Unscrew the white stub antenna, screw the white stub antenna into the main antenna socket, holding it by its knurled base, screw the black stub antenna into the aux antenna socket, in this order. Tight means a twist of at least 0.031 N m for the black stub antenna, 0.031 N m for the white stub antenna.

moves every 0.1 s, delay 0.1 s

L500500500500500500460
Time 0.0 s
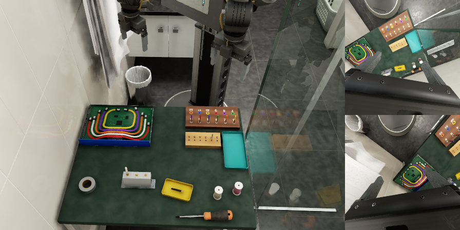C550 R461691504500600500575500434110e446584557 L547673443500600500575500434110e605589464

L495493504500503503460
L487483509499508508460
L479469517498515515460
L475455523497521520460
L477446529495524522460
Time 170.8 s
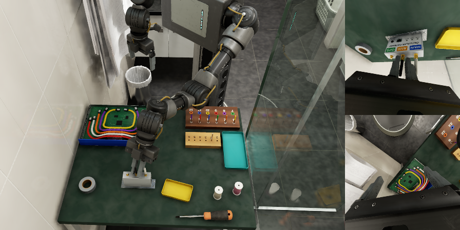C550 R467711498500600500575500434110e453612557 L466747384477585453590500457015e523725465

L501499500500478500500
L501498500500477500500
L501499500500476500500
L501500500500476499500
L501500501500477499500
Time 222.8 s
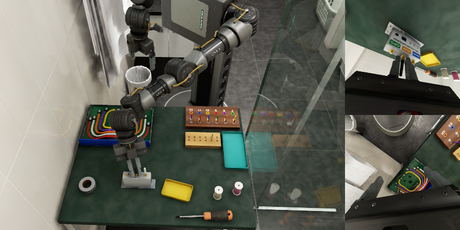C550 R467711498500600500575500434110e453612557 L467747384516585451595500532010e508698467

L500500500500522500500e523547492
L500500499500530500500
L500500499500535500500
L500500499499536500500
L500500499499536500500
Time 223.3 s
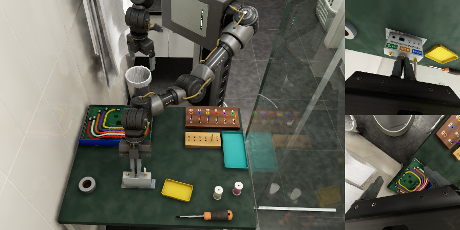C550 R467711498500600500575500434110e453612557 L466747384492586449599501485008e521721464

L499501500499532499500
L499501500498526499500
L499501500498515499500
hold
L499501500500501499500
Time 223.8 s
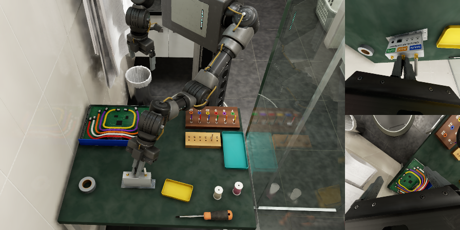C550 R468711498500600500575500434110e453612557 L466747384471585456584500445008e524728466

hold
hold
L500501500500499500510
L500501500500496500507
L500500499500487500500
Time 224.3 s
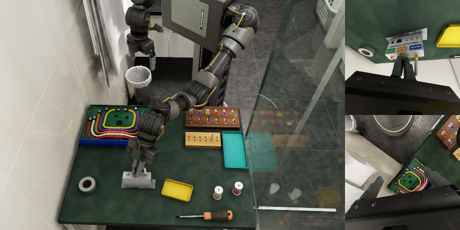C550 R467711498500600500575500434110e453612557 L466747384472585456584500446016e524727466

L501498499500478500500
L502498499500471500500
L502498500500467500500
L502498500500464500500
L502498500500464500500
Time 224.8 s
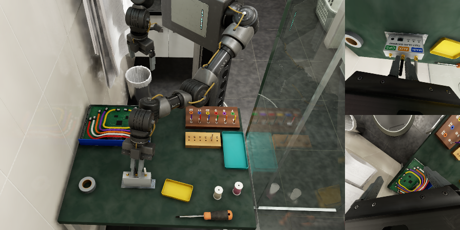C550 R467711498500600500575500434110e453612557 L466747384494585448599500489015e519717464

L501499500500468500500
L499501502500474499500e474449509
L499501503500485500500
hold
hold
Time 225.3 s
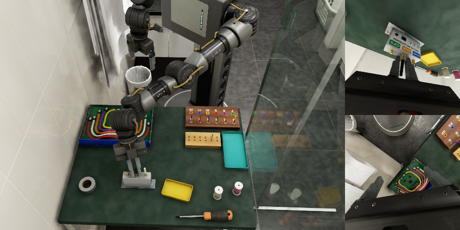C550 R467711498500600500575500434110e453612557 L466747384517585450595500532015e508699467

L500501499
hold
hold
hold
L500500500500500500485
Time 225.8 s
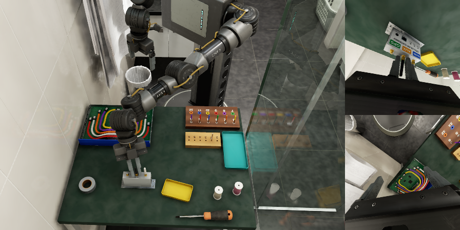C550 R467711498500600500575500434110e453612557 L466747384516585450595500532015e509699467

L500500500500503500500
L500499500500512500500
L501499500500522500500
L500499500500530500500
L500499499500535500500
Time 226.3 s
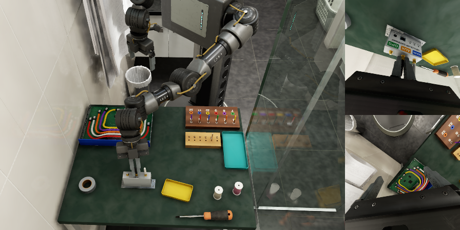C550 R467712497500600500575500434110e453612557 L466747384502586449600501505008e516713465

L500500500499537500500
L500500500499536499500
L499500500499531499500
L499500501499526499500
L499500501499516499500
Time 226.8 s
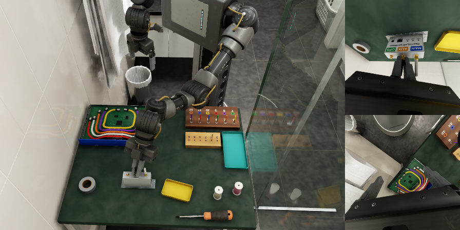C550 R467711498500600500575500434110e453612557 L466747384472585456586501449008e524727466

hold
hold
L500500500500498500510
L500500500500496500507
L501500500500488500500
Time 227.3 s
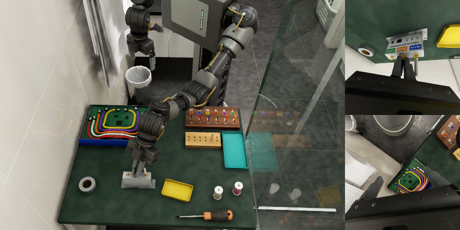C550 R467711498500600500575500434110e453612557 L466747384472585456585500447015e524727466

L501499499500479500500
L501498499500470500500
L501498499500466499500
L502498500500464499500
L503498501500464500500
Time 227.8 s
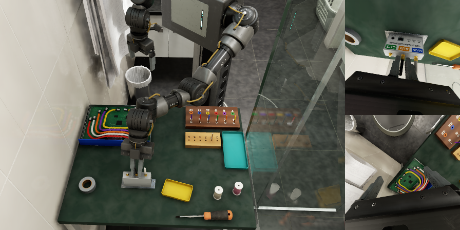C550 R467711498500600500575500434110e453612557 L466747384498585448600500495015e518716464

L502500501500468500500
L499501501500474500500
L499501502500485500500
hold
hold
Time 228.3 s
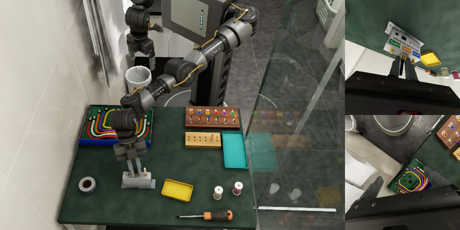C550 R467711498500600500575500434110e453612557 L467747384517585451595500533015e508696467

L499500500500500500500
hold
hold
hold
L500500500500501500485e502505498
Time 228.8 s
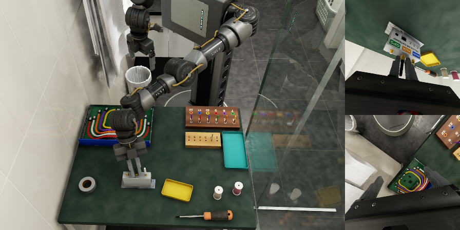C550 R467711498500600500575500434110e453612557 L467747384517585450595500533015e507696467

L500500500500504500500e504513497
L500500499500513500500e512531496
L500500500500522500500e523548492
L500500499500530500500
L500500499500535500500
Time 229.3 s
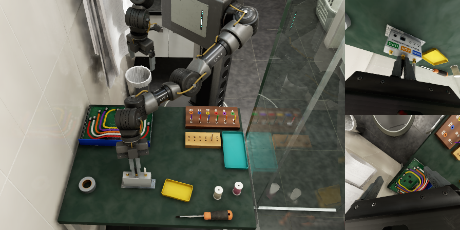C550 R467711498500600500575500434110e453612557 L466747384503586448600500505008e516713464

L500500499500537500500
L500501499499535500500
L499501500499531499500
L499501500499526499500
L499501500499516499500
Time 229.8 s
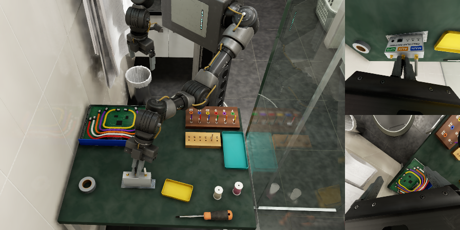C550 R467711498500600500575500434110e453612557 L466747384473585456586501449008e524727465

hold
hold
L500501500500499500510
L500501500500496500507
L500500499500487500500
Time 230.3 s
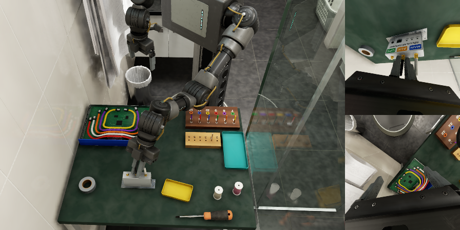C550 R467711498500600500575500434110e453612557 L466747384472585456585500447018e524727466

L501499499500478500500
L501498499500471500500
L502498500500467500500
L502498500500465500500
L502499500500464499500
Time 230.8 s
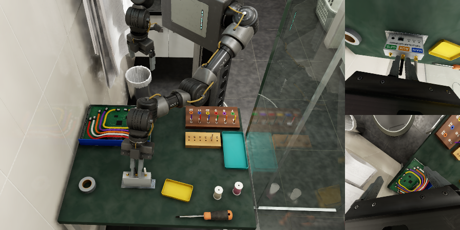C550 R467711498500600500575500434110e453612557 L466747384500586448600501502015e519717464

L501499500500468499500
L499500502500474500500e474448509
L499501503500485500500
hold
L501501500500499500500
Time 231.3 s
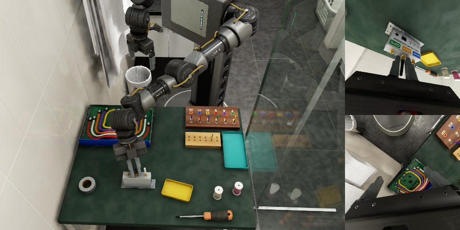C550 R467711498500600500575500434110e453612557 L467747384517585451595500532015e508697467

hold
hold
L499500500500501500485
L499500500500503500500
L500500500500512500500
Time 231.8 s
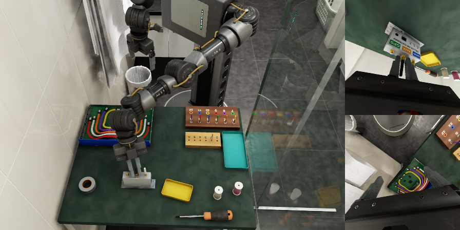C550 R467711498500600500575500434110e453612557 L467747384516585450595500531008e508698467

L500500500500523500500
L500499499500531501500
L500499499500535501500
L500500499500536500500
L499500499499536499500
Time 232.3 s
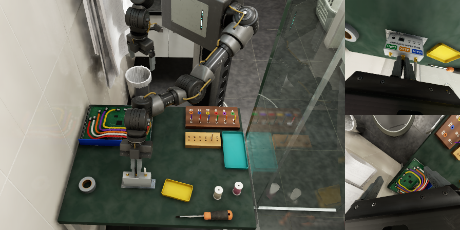C550 R467711498500600500575500434110e453612557 L466747384485586451596501473008e520720465

L499500500498532499500
L499501500498526499500
L499501500499515499500
hold
hold
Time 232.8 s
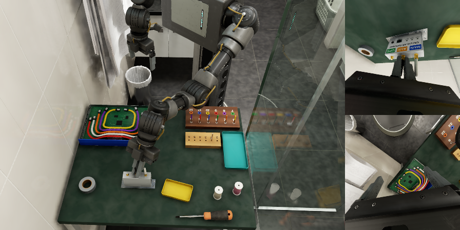C550 R467711498500600500575500434110e453612557 L466747384471585456584500445008e523727466

L500501500500501500500
hold
hold
L500501500500498500510
L500500500500495500507
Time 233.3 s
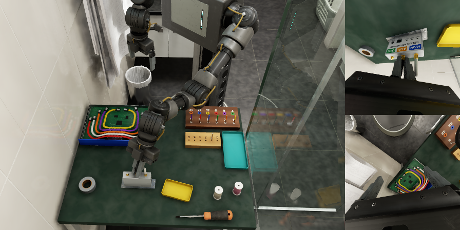C550 R467711498500600500575500434110e453612557 L466747384471585456584500445008e523727466

L500500500500488500500
L501499499500479500500
L501498499500471500500
L502498499501466500500
L502498500501464500500
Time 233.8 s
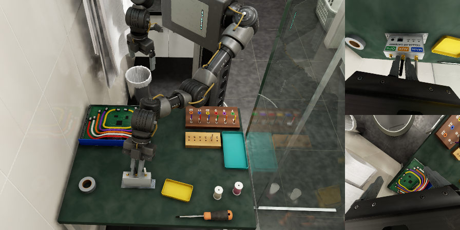C550 R467711498500600500575500434110e453612557 L466747384490585449598501482015e520720465

L503498500500464499500
L501500501499468499500e470448508
L499501501499474499500
L499502502500484500500
hold
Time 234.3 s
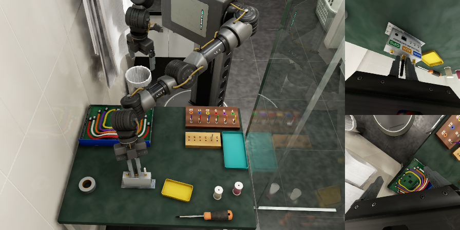C550 R467711498500600500575500434110e453612557 L466747384517585450595500532015e507695467

L500501501
hold
hold
L500500500
hold
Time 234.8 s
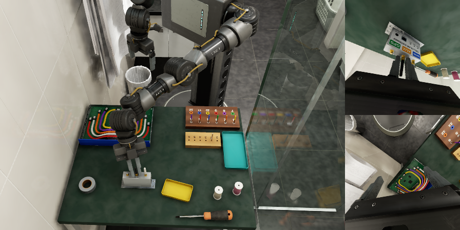C550 R467711498500600500575500434110e453612557 L466747384517585451595500532015e507695467

hold
L500500500500500500485e502505499
L500500500500503500500e504512498
L500500500500512500500e509528498
L500499500500523500500e520546494
L500499499500531500500
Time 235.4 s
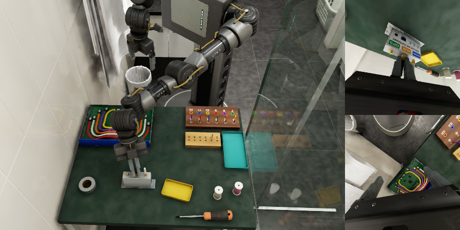C550 R467711498500600500575500434110e453612557 L467747384511585449598500522008e512707466

L500499499500535500500
L500499499499536500500
L500500500499535500500
L500500500499531500500
L499500500499526499500
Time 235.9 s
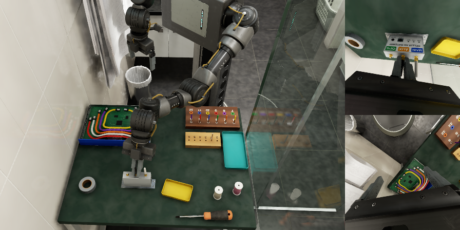C550 R467711498500600500575500434110e453612557 L466747384479586453592501461008e523726466

L499500500499516499500
L500500500
hold
hold
hold
